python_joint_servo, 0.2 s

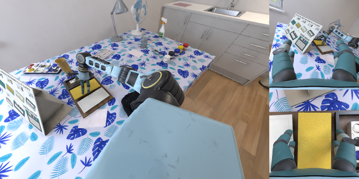R joints 46 35 -24 61 67 -86 27, 604 -301 52, 20 44 -88, 91 -42 0, 112, tips 19 -64 131, 19 65 131, -19 65 131, -19 -65 131. L joints 12 100 -39 131 44 28 140, 441 183 237, 58 -81 -7, -76 -57 32, 112, tips 19 66 131, 19 -66 131, -19 -66 131, -19 66 131. Torso joints 623. Base. Head -67 52. Camera 83 -68 566, 24 -56 -79, -92 -40 0
right.servo_j([0.804, 0.606, -0.415, 1.060, 1.175, -1.507, 0.463])
right.gripper.move(0.112)
right.move_thumb(0.019, -0.064, 0.131)
right.move_index(0.019, 0.065, 0.131)
right.move_middle(-0.019, 0.065, 0.131)
right.move_ring(-0.019, -0.065, 0.131)
left.servo_j([0.205, 1.748, -0.686, 2.284, 0.760, 0.481, 2.441])
left.gripper.move(0.112)
left.move_thumb(0.019, 0.066, 0.131)
left.move_index(0.019, -0.066, 0.131)
left.move_middle(-0.019, -0.066, 0.131)
left.move_ring(-0.019, 0.066, 0.131)
torso.move(0.623)
base.move(0.000, 0.000, 0.000)
head.move(-1.163, 0.913)

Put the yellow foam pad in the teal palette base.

right.servo_j([0.806, 0.600, -0.417, 1.043, 1.172, -1.498, 0.452])
right.gripper.move(0.111)
right.move_middle(-0.019, 0.065, 0.132)
head.move(-1.161, 0.913)
